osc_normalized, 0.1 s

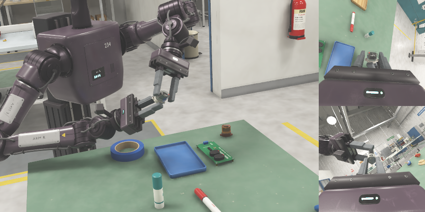R 523 -193 220, 84 30 45, 51 -69 -51, 22. L 546 -189 245, 20 -67 -72, -43 -72 55, 42. Camera 1151 -1025 620, -56 74 -37, 82 57 -7

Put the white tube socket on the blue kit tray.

[0.000, 0.000, 0.000, 0.000, 0.000, 0.000, 0.99, -0.004, 0.003, 0.000, 0.045, 0.070, -0.054, 0.24]
